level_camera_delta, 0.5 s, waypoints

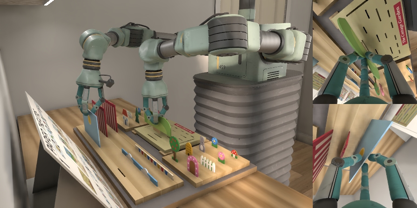R -258 267 854, -18 98 -11, -85 -21 -49, 18, tips 0 -17 146, 15 9 147, -15 9 147. L -15 311 844, 0 100 0, 86 0 50, 0, tips 0 9 147, 6 -5 146, -6 -5 146. Base. Camera 408, -1 28 96, 100 4 0

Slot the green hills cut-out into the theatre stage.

R500500500500500500501i500500500m500500500 L503511500500500500501t500486492i485510490m515510489 B500500500
